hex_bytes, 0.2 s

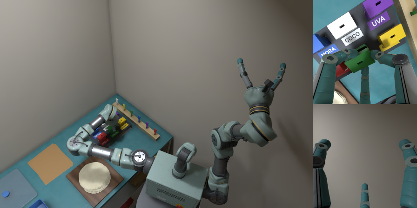R 400 552 638, 16 -18 97, 90 44 -6, 142, tips 0 -82 147, 71 41 147, -71 41 147. L -213 1394 965, -2 97 25, 67 -17 72, 33, tips 0 22 146, 22 -12 146, -23 -13 146. Base. Camera 1533, 5 76 64, 100 -7 0

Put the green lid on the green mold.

8008008008008008000008008008008008008008008008007E57EA88C80B7FE815DE3800800800800800800800800800800800800
